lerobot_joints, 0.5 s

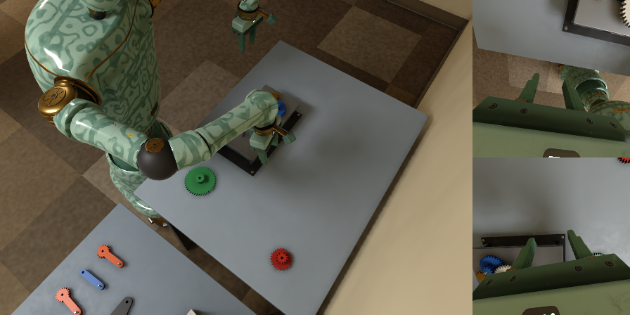R joints 111 22 -104 82 -118 92 -136, 604 -117 946, 20 -4 -98, -21 -98 0, 63. L joints 123 60 -106 120 134 -106 67, 434 270 986, 0 0 -100, -41 -91 0, 46. Torso joints 265. Base. Camera 633 -598 1803, -13 45 -88, 97 26 -1
{"right_j1.pos": 110.5, "right_j2.pos": 22.2, "right_j3.pos": -104.0, "right_j4.pos": 81.6, "right_j5.pos": -118.3, "right_j6.pos": 92.3, "right_j7.pos": -135.6, "right_grip.pos": 57, "left_j1.pos": 122.6, "left_j2.pos": 60.1, "left_j3.pos": -106.3, "left_j4.pos": 119.9, "left_j5.pos": 134.2, "left_j6.pos": -105.7, "left_j7.pos": 67.1, "left_grip.pos": 42, "t1.pos": 265.1, "forward.pos": 0.0, "left.pos": 0.0, "turn_left.pos": 0.0}

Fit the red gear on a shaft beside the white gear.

{"right_j1.pos": 107.5, "right_j2.pos": 35.0, "right_j3.pos": -106.6, "right_j4.pos": 81.8, "right_j5.pos": -124.0, "right_j6.pos": 80.4, "right_j7.pos": -139.0, "right_grip.pos": 54, "left_j1.pos": 122.6, "left_j2.pos": 60.1, "left_j3.pos": -106.3, "left_j4.pos": 119.9, "left_j5.pos": 134.3, "left_j6.pos": -105.8, "left_j7.pos": 67.2, "left_grip.pos": 42, "t1.pos": 265.1, "forward.pos": 0.0, "left.pos": 0.0, "turn_left.pos": 0.0}
